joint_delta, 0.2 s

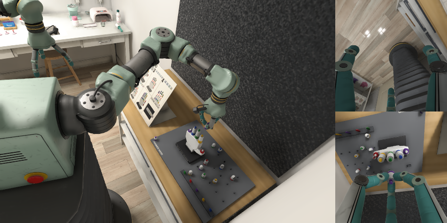R joints 102 37 91 107 55 95 32, 112 -650 221, 0 0 -100, 91 -40 0, 10, tips 0 -14 144, 11 7 144, -11 7 144. L joints 110 10 -96 88 -104 107 -48, 482 -13 337, 0 0 -100, 0 -100 0, 142, tips 0 82 147, 71 -41 147, -71 -41 147. Torso joints 406. Base. Camera -326 -276 820, 65 -26 -71, -27 -96 11

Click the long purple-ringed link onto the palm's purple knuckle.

R506425464562458542573519t500528480i466480468m535479467 B500500500
